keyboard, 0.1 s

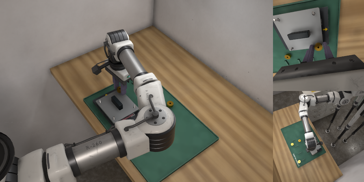R -59 765 727, 0 100 0, -66 0 75, 32. Base. Camera 819, 0 73 68, 100 -1 0

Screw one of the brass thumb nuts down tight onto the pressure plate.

> q10
